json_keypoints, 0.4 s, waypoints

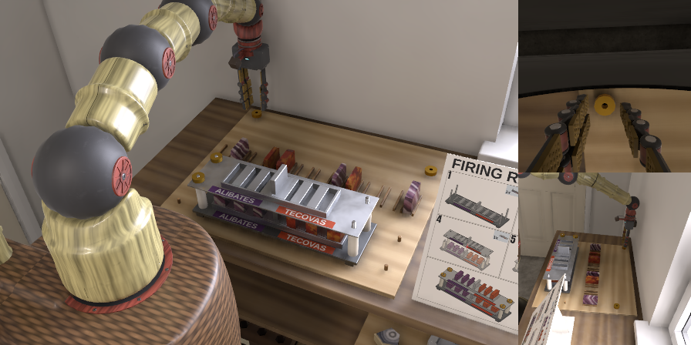R 848 176 63, 0 0 -100, -3 -100 0, 39. Base. Camera -388 -516 956, 67 38 -63, 44 -90 -8
{"arm": {"points": [848.3, 176.1, 182.6, 848.9, 205.1, 62.5, 847.0, 146.1, 62.8]}, "base": [0.0, 0.0, 0.000]}

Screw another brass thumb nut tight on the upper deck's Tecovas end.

{"arm": {"points": [847.5, 175.6, 153.1, 848.8, 205.3, 33.2, 846.6, 146.3, 33.0]}, "base": [0.2, -0.1, 0.000]}
